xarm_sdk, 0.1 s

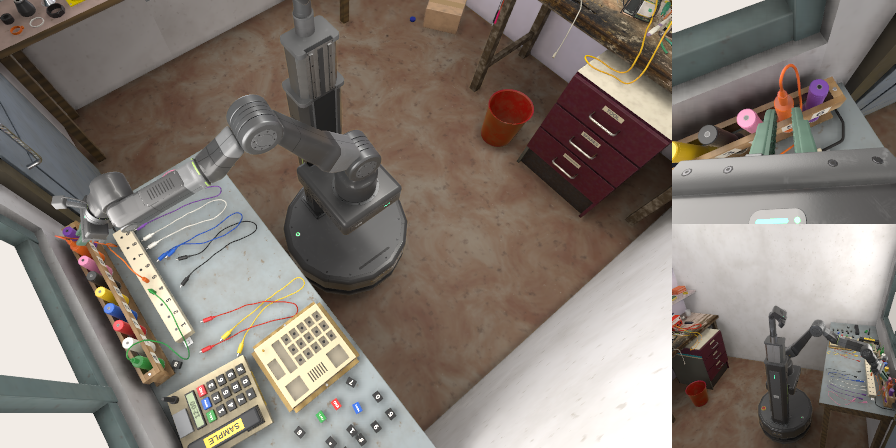R -128 -768 158, -23 -67 -70, -95 32 0, 17. Base. Camera 617 -469 1155, -34 23 -91, 60 80 -2
arm.set_servo_cartesian([-128.0, -768.1, 158.1, 179.8, -45.2, -108.8])
arm.set_gripper_position(129)
base.move(0.0, 0.0, 0.0)

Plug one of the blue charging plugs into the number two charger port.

arm.set_servo_cartesian([-112.1, -722.0, 172.9, 183.0, -43.4, -112.1])
